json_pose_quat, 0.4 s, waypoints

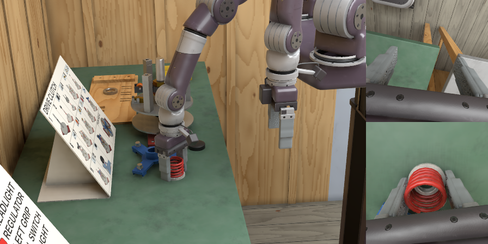R 457 52 12, 0 0 -100, 71 71 0, 59. L 230 330 250, 0 0 -100, 0 100 0, 94. Base. Camera 537 1544 856, -7 -90 -42, -100 9 -3
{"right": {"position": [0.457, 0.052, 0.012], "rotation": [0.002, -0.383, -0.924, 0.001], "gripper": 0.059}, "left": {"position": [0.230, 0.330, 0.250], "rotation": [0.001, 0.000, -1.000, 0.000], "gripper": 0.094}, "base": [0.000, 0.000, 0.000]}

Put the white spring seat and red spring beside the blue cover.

{"right": {"position": [0.457, 0.051, 0.013], "rotation": [0.003, -0.383, -0.924, 0.002], "gripper": 0.074}, "left": {"rotation": [0.000, 0.000, -1.000, 0.000]}}
